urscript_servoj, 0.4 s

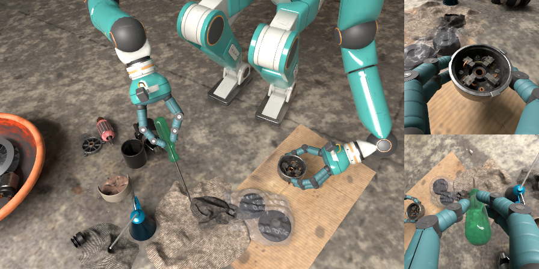R joints 62 37 -36 118 35 -68 112, 512 9 299, 29 54 -79, 68 -70 -22, 12, tips 0 -11 146, 12 14 148, -12 22 147. L joints 26 2 48 67 79 -84 -41, 298 270 75, 51 -72 -47, -82 -58 -1, 74, tips 0 57 145, 12 -34 147, -12 -34 146. Torso joints 18. Camera 828 325 846, -51 -36 -78, -54 84 -4
servoj([1.0859, 0.6500, -0.6337, 2.0512, 0.6026, -1.1900, 1.9469]) # right
rq_move(231) # right
set_thumb([0.000, -0.011, 0.146]) # right
set_index([0.012, 0.014, 0.148]) # right
set_middle([-0.012, 0.022, 0.147]) # right
servoj([0.4548, 0.0436, 0.8375, 1.1682, 1.3726, -1.4584, -0.7177]) # left
rq_move(106) # left
set_thumb([0.000, 0.057, 0.145]) # left
set_index([0.012, -0.034, 0.147]) # left
set_middle([-0.012, -0.034, 0.146]) # left
set_torso([0.018])

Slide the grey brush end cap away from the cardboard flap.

servoj([1.3221, 0.5986, -0.7242, 1.9778, 0.7130, -1.4815, 1.8929]) # right
rq_move(255) # right
set_thumb([0.000, 0.007, 0.138]) # right
set_index([0.012, 0.008, 0.145]) # right
set_middle([-0.012, -0.003, 0.137]) # right
servoj([0.5494, 0.0095, 0.7793, 1.2855, 1.3062, -1.3764, -0.5290]) # left
rq_move(136) # left
set_thumb([0.000, 0.031, 0.145]) # left
set_index([0.012, -0.011, 0.141]) # left
set_middle([-0.012, -0.017, 0.143]) # left
